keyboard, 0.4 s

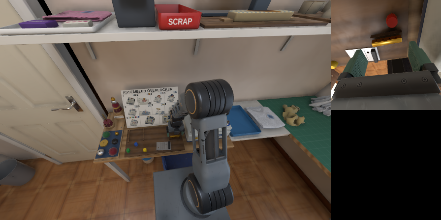R 66 664 405, 1 100 -1, 99 -1 11, 88. Base. Camera 749, 0 73 68, 100 0 0

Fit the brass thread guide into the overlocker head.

> d2 f23 w2
